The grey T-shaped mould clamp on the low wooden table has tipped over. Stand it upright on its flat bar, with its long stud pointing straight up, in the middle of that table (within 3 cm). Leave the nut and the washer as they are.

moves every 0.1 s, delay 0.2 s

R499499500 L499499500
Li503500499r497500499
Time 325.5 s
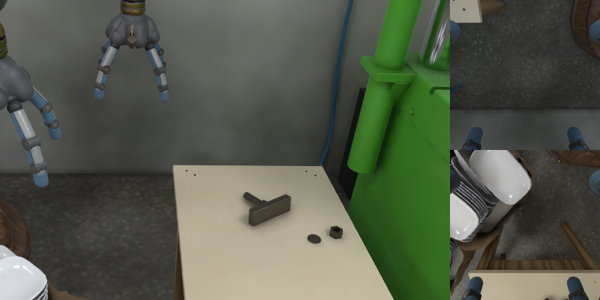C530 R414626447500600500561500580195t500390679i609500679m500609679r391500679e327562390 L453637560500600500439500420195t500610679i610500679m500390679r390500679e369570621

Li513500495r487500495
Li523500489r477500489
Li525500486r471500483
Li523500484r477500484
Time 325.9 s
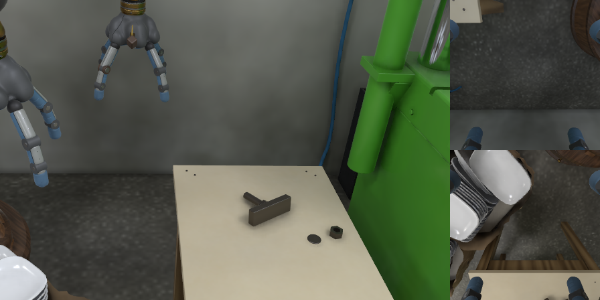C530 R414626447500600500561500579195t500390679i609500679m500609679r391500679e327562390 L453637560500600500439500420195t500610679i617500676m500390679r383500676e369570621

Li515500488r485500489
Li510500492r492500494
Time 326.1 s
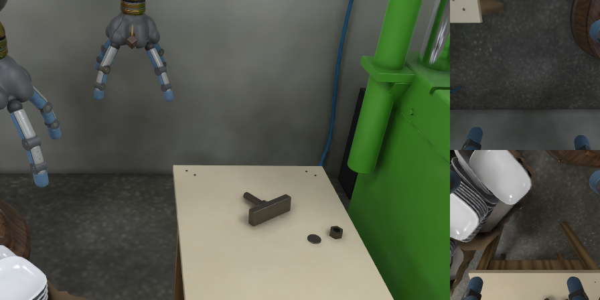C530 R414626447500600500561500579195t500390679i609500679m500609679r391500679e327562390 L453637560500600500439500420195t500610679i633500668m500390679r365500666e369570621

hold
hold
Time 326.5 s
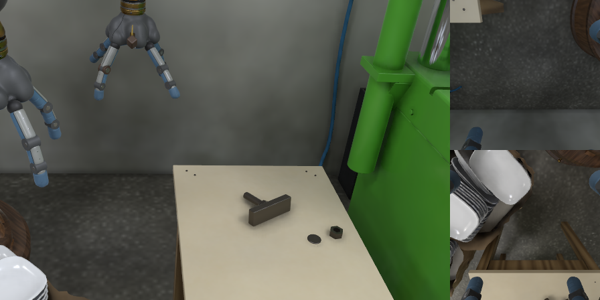C530 R414626447500600500561500579195t500390679i609500679m500609679r391500679e327562390 L453637560500600500439500420195t500610679i646500657m500390679r354500658e369570621

Le489514480
Le489514478
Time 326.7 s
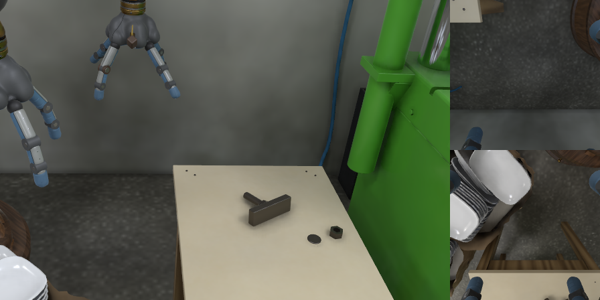C530 R414626447500600500561500579195t500390679i609500679m500609679r391500679e327562390 L453637560500600500439500420195t500610679i646500657m500390679r355500659e369571621

Le490514477
Le491514477
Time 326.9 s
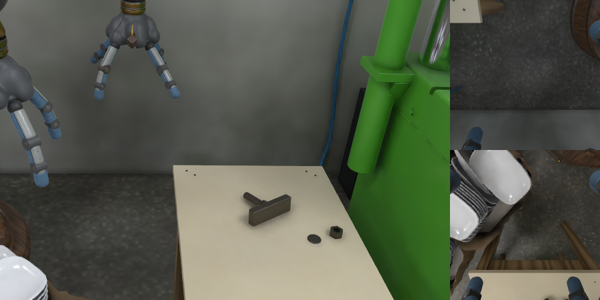C530 R414626447500600500561500580195t500390679i609500679m500609679r391500679e327562390 L453637560500600499439499420195t500610679i646500657m500390679r355500659e364575614

Le491513477
Le492512477
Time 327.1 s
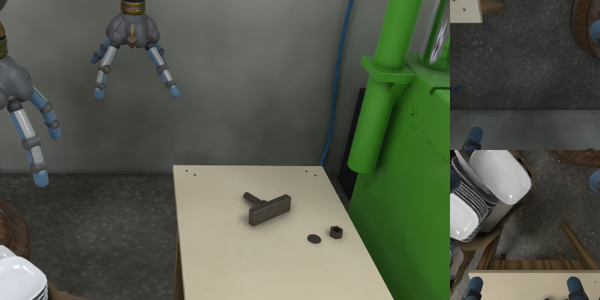C530 R414626447500600500561500580195t500390679i609500679m500609679r391500679e327562390 L453637560500600499439499420195t500610679i646500657m500390679r355500659e362578609

Le493511477
Le494510477
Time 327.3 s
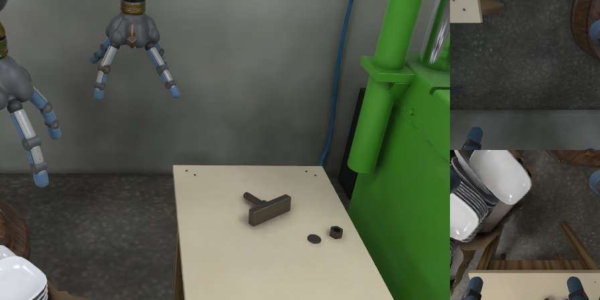C530 R414626447500600500561500580195t500390679i609500679m500609679r391500679e327562390 L453637560500600499439499421195t500610679i646500657m500390679r355500659e361579607

Le494509478
Le495509478
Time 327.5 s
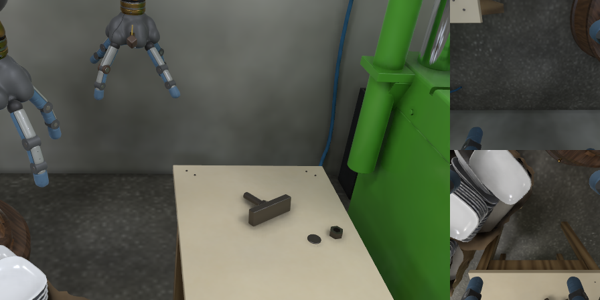C530 R414626447500600500561500580195t500390679i609500679m500609679r391500679e327562390 L453637560500600499439499420195t500610679i646500657m500390679r355500659e359582602

Le496509478
Le496508479
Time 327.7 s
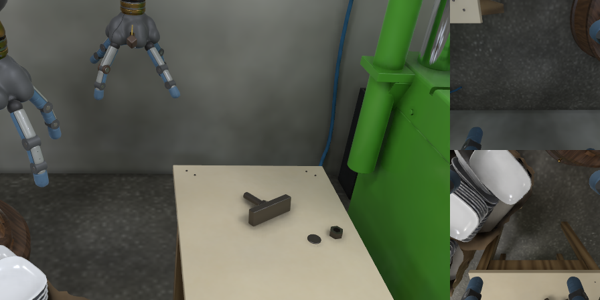C530 R414626447500600500561500580195t500390679i609500679m500609679r391500679e327561390 L453637560500600499439500420195t500610679i646500657m500390679r355500659e357583598

Le497507480
Le497506480
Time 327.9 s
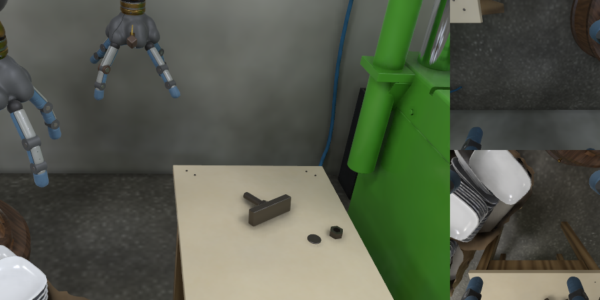C530 R414626447500600500561500580195t500390679i609500679m500609679r391500679e327562390 L453637560500600499439500420195t500610679i646500657m500390679r355500659e356585593

Le498505481
L502499497t500495500m500505500e502505481
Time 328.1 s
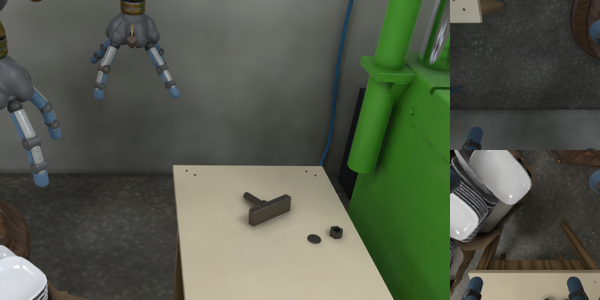C530 R414626447500600500561500580195t500390679i609500679m500609679r391500679e327562390 L453637560500600500439500420195t500610679i646500657m500390679r355500659e355587589

L509499493500501500500t500489500m500511500
L520500487500502500500t500488500m500512500
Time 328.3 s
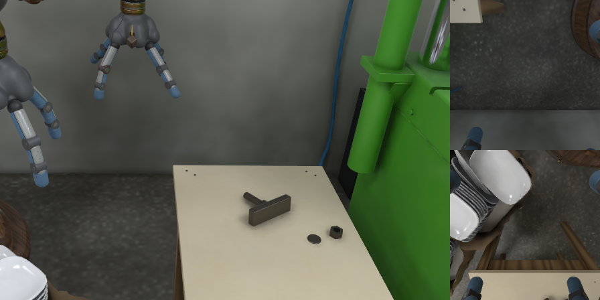C530 R414626447500600500561500580195t500390679i609500679m500609679r391500679e327562390 L454637560500600500439500420195t500610679i646500657m500390679r355500659e354588583

L532500480501503500500t500490500m500511500
L540500475501504500500t500494500m500511500
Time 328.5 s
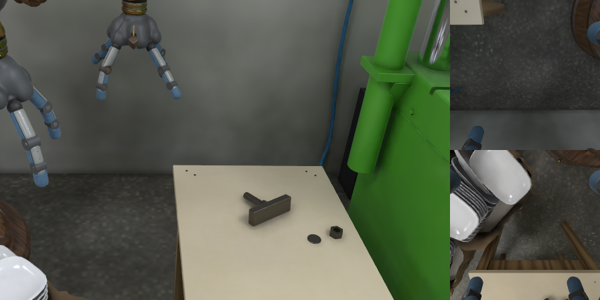C530 R414626447500600500561500580195t500390679i609500679m500609679r391500679e327562390 L456637558500600499439499421184t500602679i646500657m500398679r355500659e359590578

L541500474501504500500t500495500m500511500
L541501474501504499500t500495500m500511500
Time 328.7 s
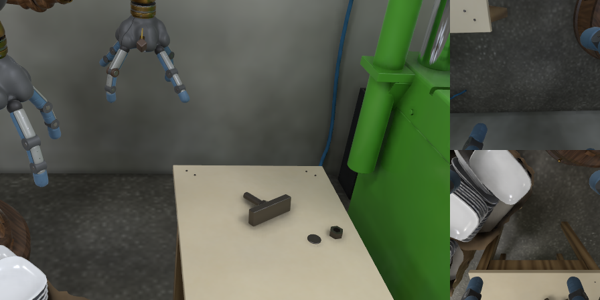C530 R414626447500600500561500579195t500390679i609500679m500609679r391500679e327562390 L465638553499600500437499423172t500596679i646500657m500404679r355500659e367592567

R498499500 L542501474501504498500t500494500m500511500
L542502474501504498500t500493500m500511500
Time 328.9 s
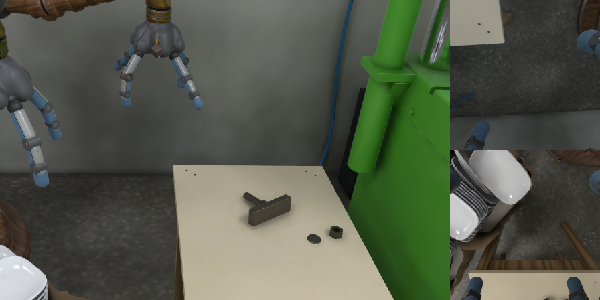C530 R414626447500600500561500580195t500390679i609500679m500609679r391500679e327562390 L471638549499600499435499424164t500594679i646500657m500410679r355500659e371592560

L542503475501503499500t500492500m500511500
L543503475501503499500t500492500m500512500
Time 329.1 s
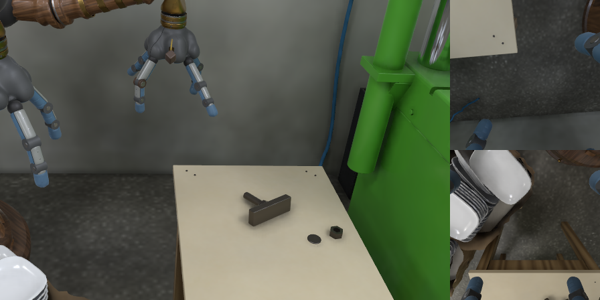C530 R414626447500600500561500580195t500390679i609500679m500609679r391500679e327562390 L483639542499600499432499427152t500589679i646500657m500418679r355500659e384590541

L543504474501504498500t500492500m500512500
L543505474501504498500t500492500m500512500
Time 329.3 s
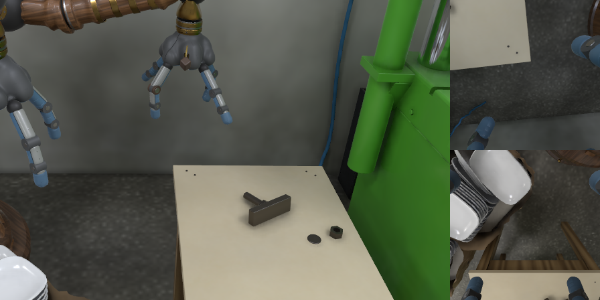C530 R414626447500600500561500580195t500390679i609500679m500609679r391500679e327562390 L490640538499600499431499428143t500585679i646500657m500423679r355500659e388588536

L542506474500504498500t500492500m500512500
L542507475500504498500t500492500m500512500
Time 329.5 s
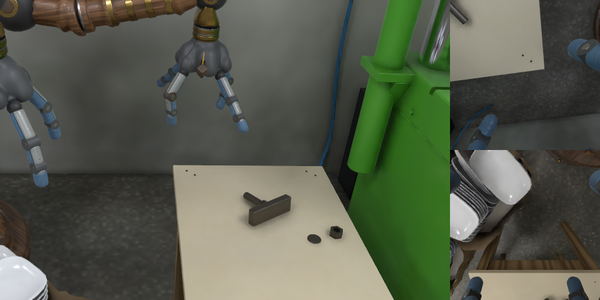C530 R414626447500600500561500580195t500390679i609500679m500609679r391500679e327562390 L502641531499600500428499431128t500579679i646500657m500431679r355500659e401582525

L542509475501504498500t500491500m500512500
L541510476500504498500t500489500m500513500
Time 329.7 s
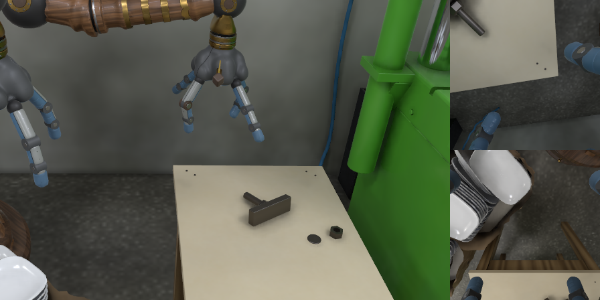C530 R414626447500600500561500580195t500390679i609500679m500609679r391500679e327562390 L509642526499600499426499432119t500575679i646500657m500436679r355500659e406579522

L537512478500504498500t500488500m500513500
L530513482500503498500t500488500m500513500
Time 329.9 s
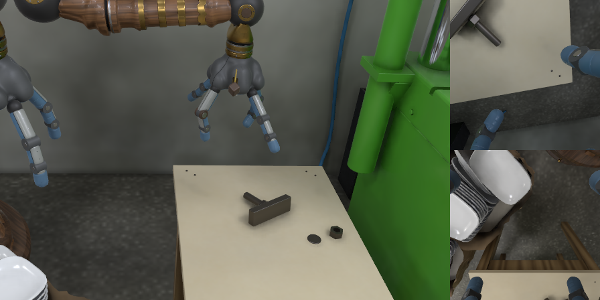C530 R414626447500600500561500580195t500390679i609500679m500609679r391500679e327562390 L521645519499600500424499435104t500569679i646500657m500445679r355500659e419571517

L520511487500502498500t500487500m500513500
L511507493t500487500m500513500
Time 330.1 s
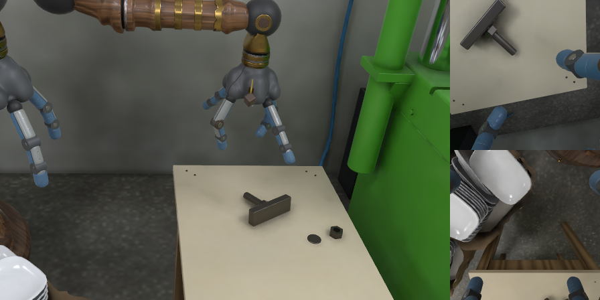C530 R414626447500600500561500580195t500390679i609500679m500609679r391500679e327562390 L527647516498600500422499437092t500563679i646500657m500451679r355500659e423568517

Lt500487500m500513500
L500500500t500487500m500506500
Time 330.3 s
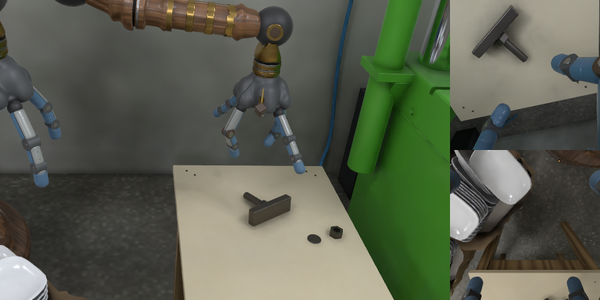C530 R414626447500600500561500580195t500390679i609500679m500609679r391500679e327562390 L532650513499600500421499438077t500555679i646500657m500458679r355500659e429564516

Lt500487499m500506499
Lt500487499
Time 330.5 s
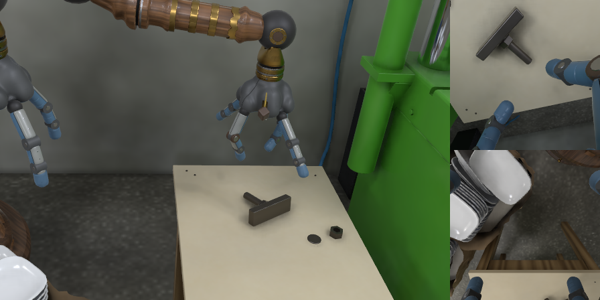C530 R414626447500600500561500580195t500390679i609500679m500609679r391500679e327562390 L533651512499600500421500438058t500545679i646500657m500468680r355500659e430563517

Lt500498499m500505498
Lt500491496i496500504m500518492r501500501
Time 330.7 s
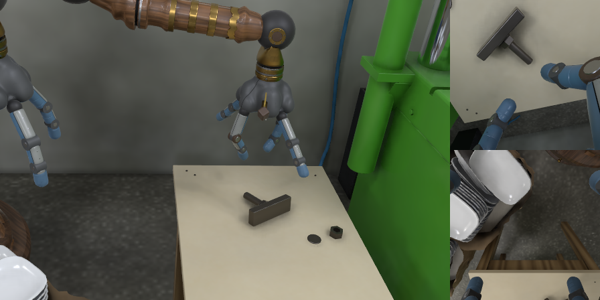C530 R414626447500600500561500580195t500390679i609500679m500609679r391500679e327562390 L533651512500600500421500438047t500537679i646500657m500470679r355500659e430563517

L497498500t500498500i499500500m500501500r499500498
Li500500499
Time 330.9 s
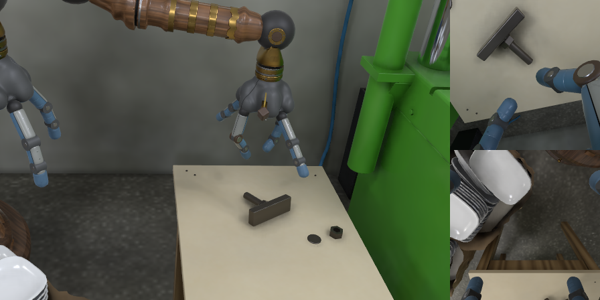C530 R414626447500600500561500580195t500390679i609500679m500609679r391500679e327562390 L533651512500600500421500438042t500534678i646500657m500473678r355500659e430563517

L498498500t500500502i502500498
Lm500497501
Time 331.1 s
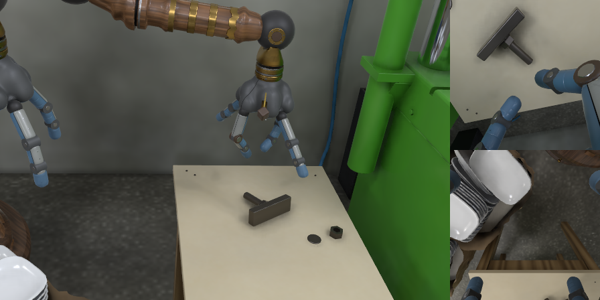C530 R414626447500600500561500580195t500390679i609500679m500609679r391500679e327562390 L533651512500600500421500438029t500529676i644500659m500481675r356500660e430564517

Lt500490495i498500502m500515492r498500498
Lt500499501i500500501m500499501r495500495
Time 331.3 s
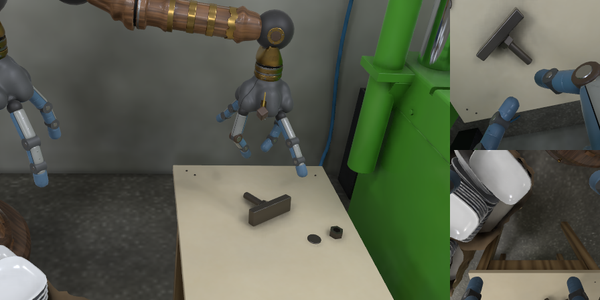C530 R414626447500600500561500580195t500390679i609500679m500609679r391500679e327562390 L533651512500600500421500438037t500530678i646500657m500474678r359500662e429564516

L499500500t500498499i499500501m500504499r495500496
Re502504499 L499503500t500494497i494500505m500508496r498500498e504501497
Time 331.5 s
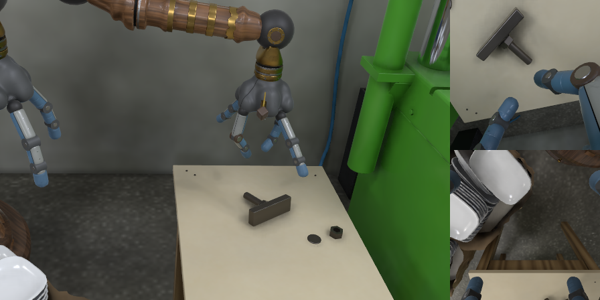C530 R414626447500600500561500580195t500390679i609500679m500609679r391500679e327562390 L533651512500600500421500438033t500528678i646500658m500476677r360500663e429564516

R499499500e503508498 L499508500t500501501i501500499m500495502r495500496e503507497
Re504510497 L498511500r495500496e503511499
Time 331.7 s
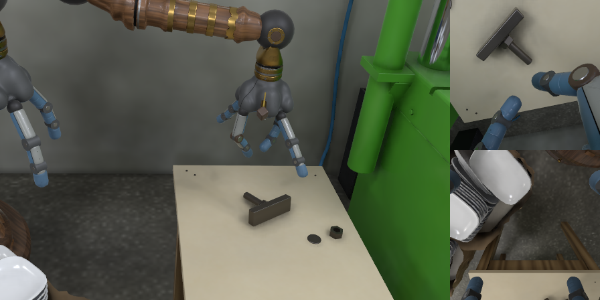C530 R414626447500600500561500580195t500390679i609500679m500609679r391500679e327562389 L533652512500600500421500438029t500526677i645500658m500478677r359500662e430564516

Re504511497 L499513500500501500500m500489505r495500496e503513500
Re505513497 L499516500r496500496e503515500
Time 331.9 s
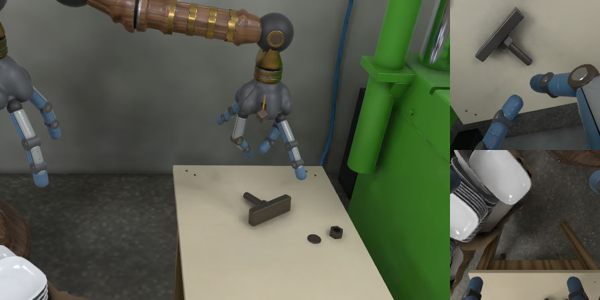C530 R414626447500600500561500579195t500390679i609500679m500609679r391500679e327564389 L533654512500600500421500438023t500524676i643500660m500481675r359500662e430567516

Re506514497 L499518500e503517500
Re506514497 L499517499e503518500
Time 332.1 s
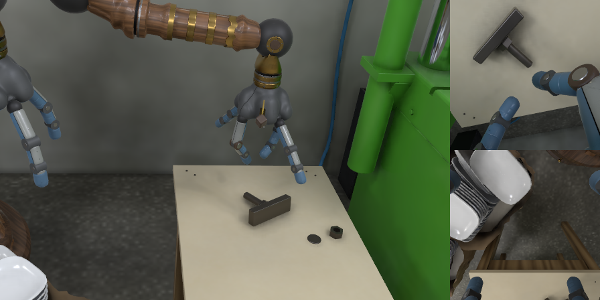C530 R414626447500600500561500579195t500390679i609500679m500609679r391500679e328567388 L533658512500600500421500439034t500527679i646500658m500474678r355500659e430571516

Re506513497 L499517500r496500496e503517500
Re506512497 L499516500e503515500
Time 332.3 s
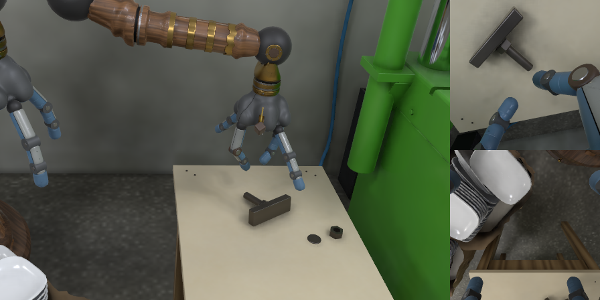C530 R414626447500600500561500579195t500390679i609500679m500609679r391500679e329569388 L533661512500600500421500439035t500527679i646500657m500473679r357500660e430573516

Re505510498 L498513500e503513500
Re504508498 L498510500e502510500
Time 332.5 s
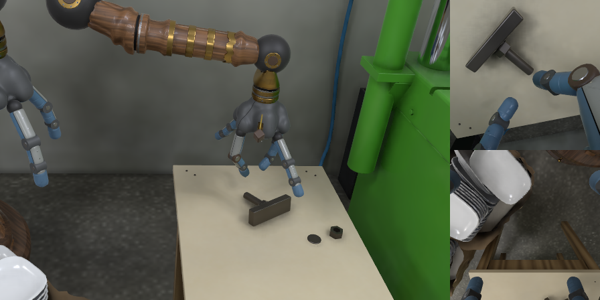C530 R414626447500600500561500579195t500390679i609500679m500609679r391500679e330573387 L533666512500600500421500439035t500527679i646500657m500473679r358500661e430579516

R498500500 L499507500e503506500
hold
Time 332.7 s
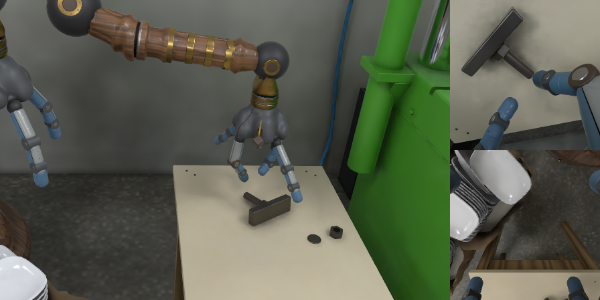C530 R414626447500600500561500579195t500390679i609500679m500609679r391500679e331575386 L533669512500600500421500439035t500527679i646500657m500473679r357500660e430582516

R499500500
hold
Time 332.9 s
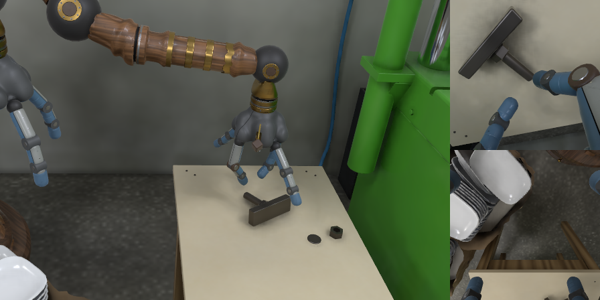C530 R414626447500600500561500580195t500390679i609500679m500609679r391500679e331576386 L533670512500600500421500439035t500527679i646500657m500473679r357500660e430583516

hold
L499503500
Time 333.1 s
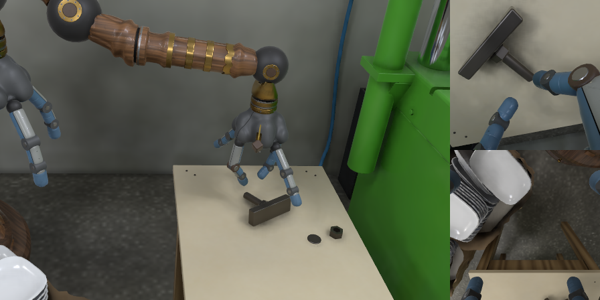C530 R414626447500600500561500579195t500390679i609500679m500609679r391500679e331576386 L533670512500600500421500439035t500527679i646500657m500473679r357500660e430583516

L500508499
L500515500500499500500
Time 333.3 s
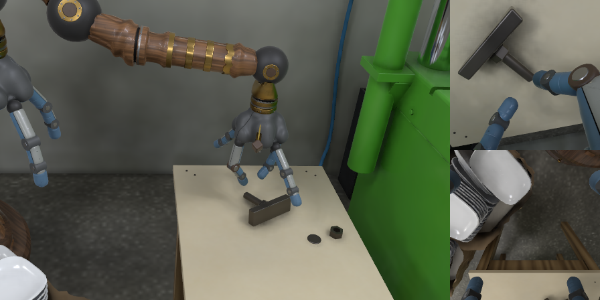C530 R414626447500600500561500580195t500390679i609500679m500609679r391500679e331576386 L533671512500600500421500439035t500527679i646500657m500473679r357500660e430583516

L500520500
L499522500
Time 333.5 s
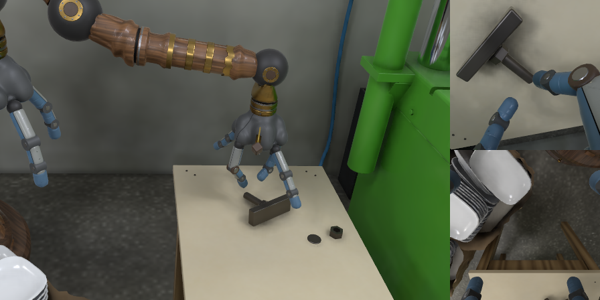C530 R414626447500600500561500580195t500390679i609500679m500609679r391500679e331576386 L533673512500600500421500439035t500527679i646500657m500473679r357500660e431582517

L498521500
L498517501
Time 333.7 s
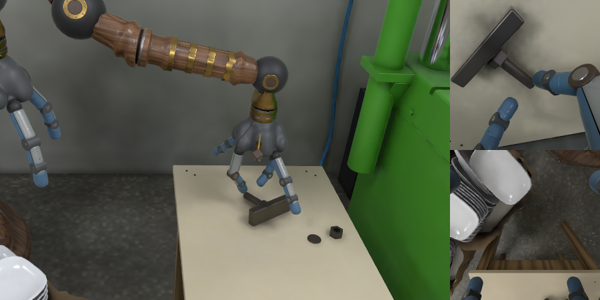C530 R414626447500600500561500579195t500390679i609500679m500609679r391500679e331576386 L533678512499600500421499438035t500527679i646500657m500473679r357500660e433581518

L498511500
L499506500
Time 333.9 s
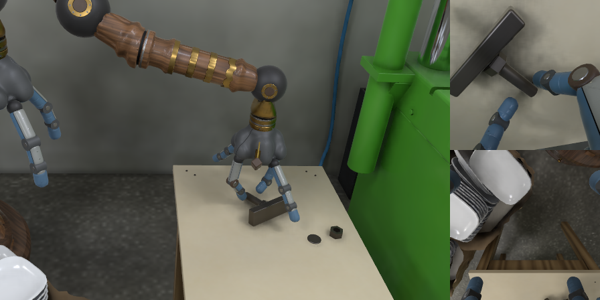C530 R414626447500600500561500579195t500390679i609500679m500609679r391500679e331576386 L533682512499600500421500438035t500527679i646500657m500473679r357500660e434581519

L499505500
hold
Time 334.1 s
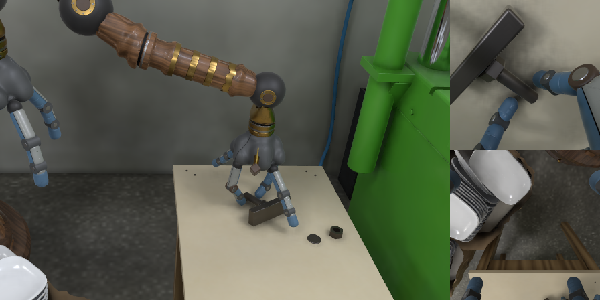C530 R414626447500600500561500579195t500390679i609500679m500609679r391500679e331576386 L533685512500600500421500438035t500527678i646500657m500473678r357500660e435580520

Lt500501501
Lm501498501
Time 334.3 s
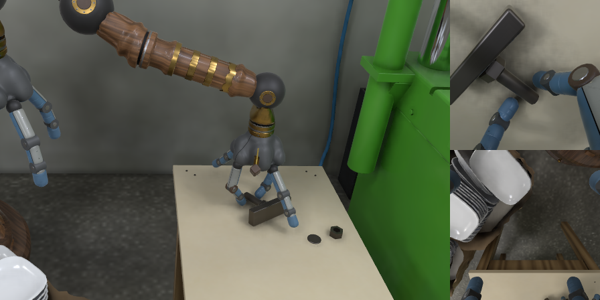C530 R413626447500600500561500579195t500390679i609500679m500609679r391500679e331576386 L534685512500600500421500438034t500527678i646500657m499473678r357500660e436580520

hold
hold
L497502500t500502501
